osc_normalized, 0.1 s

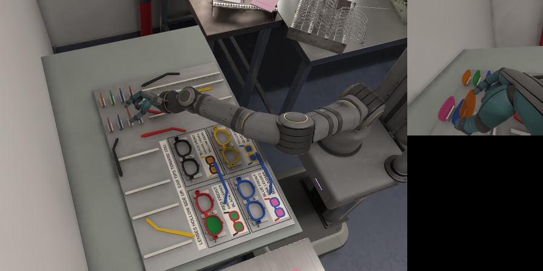R 641 -280 77, 81 9 -58, 2 -99 -12, 32, tips 13 8 104, 13 69 106, 5 37 61. Base. Camera 755 419 1088, -25 -46 -85, -93 35 9

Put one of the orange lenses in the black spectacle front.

[0.011, 0.113, 0.039, 0.019, 0.062, 0.066, 0.25, 0.000, 0.000, 0.000, 0.000, 0.000, 0.000, 0.000, 0.000, 0.000, 0.000, 0.000, 0.000]
